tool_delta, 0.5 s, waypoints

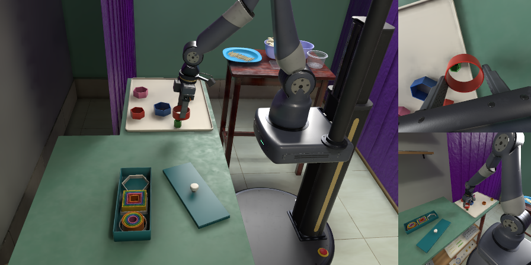R -26 658 1126, -15 99 -1, 16 1 -99, 65. Base. Camera 754, 3 56 83, 100 -6 0

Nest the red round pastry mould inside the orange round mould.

R429678510495499468497 B500500500
